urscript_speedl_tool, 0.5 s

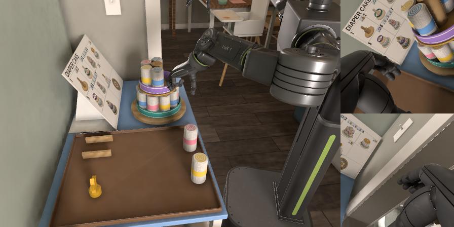R 127 273 1194, -25 97 5, -94 -26 22, 81, tips 13 -10 103, 18 89 104, 3 89 105, -11 90 102, -24 88 86. L 38 423 723, -1 100 0, 92 1 -39, 61, tips 13 -2 105, 20 -76 105, 6 -76 105, -8 -34 55, -18 -33 50. Base. Camera 1447, 0 59 81, 100 0 0

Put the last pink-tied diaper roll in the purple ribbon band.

speedl(in_tool([0.001, 0.000, 0.000, 0.00, 0.00, 0.00]), a=5) # right
rq_move(0) # right
set_thumb([0.000, 0.000, 0.000]) # right
set_index([0.000, 0.000, 0.000]) # right
set_middle([0.000, 0.000, 0.000]) # right
set_ring([0.000, 0.000, 0.000]) # right
set_little([0.000, 0.000, 0.000]) # right
speedl(in_tool([-0.054, 0.080, 0.157, 0.01, 0.01, 0.56]), a=5) # left
rq_move(61) # left
set_thumb([0.000, 0.000, 0.000]) # left
set_index([0.000, 0.000, 0.000]) # left
set_middle([0.000, 0.000, 0.000]) # left
set_ring([0.000, 0.000, 0.000]) # left
set_little([0.000, 0.000, 0.000]) # left
set_base([0.000, 0.000, 0.000])
